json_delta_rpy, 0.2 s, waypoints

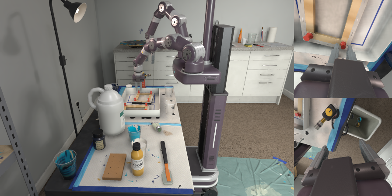R 323 -441 238, 1 -1 -100, 52 -86 1, 94. L 413 -212 58, 1 -1 -100, 100 -2 1, 25. Base. Camera 284 1309 648, 4 -91 -41, -100 -3 -2

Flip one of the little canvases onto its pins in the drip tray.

{"right": {"position": {"x": 2.4, "y": 6.5, "z": -1.2}, "rotation": {"roll": 0.1, "pitch": 0.0, "yaw": 1.2}, "grip": 0.57}, "left": {"position": {"x": 0.3, "y": 8.2, "z": 33.8}, "rotation": {"roll": 0.1, "pitch": 0.1, "yaw": 0.0}}, "base": {"forward": 0.0, "left": 0.2, "turn_left": 0.0}}
